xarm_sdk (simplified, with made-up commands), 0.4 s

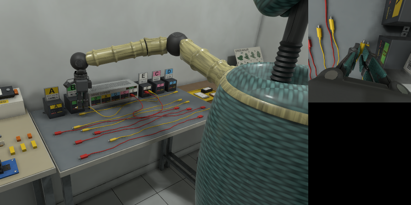R 873 -261 73, 0 1 -100, 74 -68 0, 11. Base. Camera 113 577 598, 36 -84 -41, -91 -42 6
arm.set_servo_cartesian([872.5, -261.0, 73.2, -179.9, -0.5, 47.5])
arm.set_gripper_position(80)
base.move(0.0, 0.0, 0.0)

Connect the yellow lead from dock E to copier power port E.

arm.set_servo_cartesian([831.8, -328.2, 75.5, -180.0, -0.4, 30.2])
arm.set_gripper_position(0)
